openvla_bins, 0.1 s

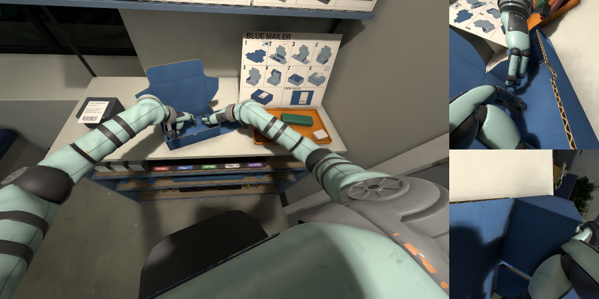R -65 -151 670, -43 -38 82, -86 45 -24, 50, tips 13 6 104, 18 70 106, 3 67 105. L -160 -85 641, -5 50 86, -66 63 -41, 66, tips 13 0 105, 18 -79 106, 4 -77 105. Base. Camera 530, 6 -51 -86

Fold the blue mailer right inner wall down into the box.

128 128 128 128 128 128 170 128 128 128 128 128 128 128 128 128 128 128 128 128 128 128 158 127 126 128 128 129 128 128 130 127 128 128 128
